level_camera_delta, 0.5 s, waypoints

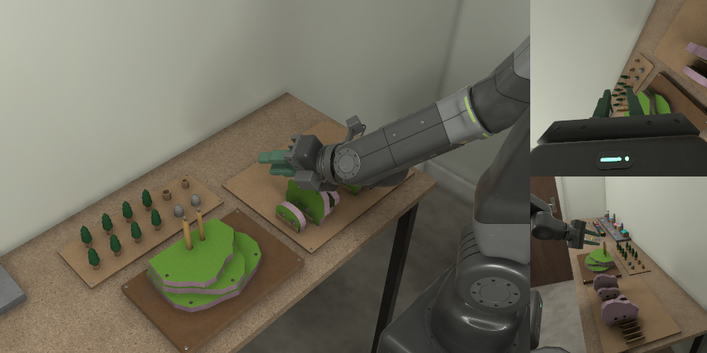R 6 753 838, -77 42 48, 53 84 10, 28. Base. Camera 972, 0 68 73, 100 1 0

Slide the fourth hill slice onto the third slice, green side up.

R557517594510470442500
